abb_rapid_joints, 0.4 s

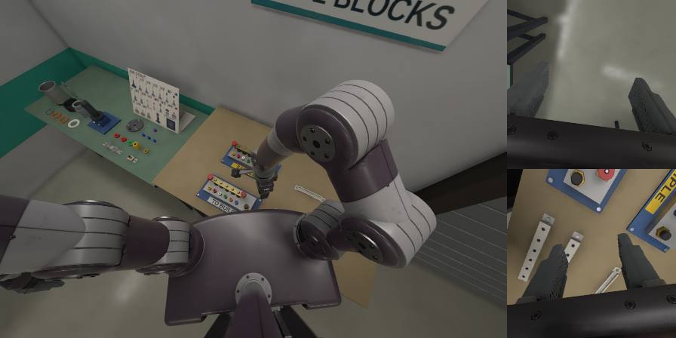R joints -33 -9 50 118 0 20 116, 256 -60 216, 0 0 -100, 99 12 0, 60. L joints 91 17 -8 134 0 37 -28, 56 484 309, 0 -1 -100, -89 45 -1, 94. Torso joints 854. Base. Camera 4 -4 860, 46 -4 -89, -9 -100 0
T_ROB_R: MoveAbsJ [-33.0,-9.1,50.3,118.1,0.4,20.5,115.8], vmax, fine, tool0;
T_ROB_R: g_MoveTo 59.6;
T_ROB_L: MoveAbsJ [91.0,17.0,-7.5,134.0,0.3,36.9,-28.1], vmax, fine, tool0;
T_ROB_L: g_MoveTo 94.0;
Set_torso [853.9];
Set_base [0.0,0.0,0.0];

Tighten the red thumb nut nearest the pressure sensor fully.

Stop;
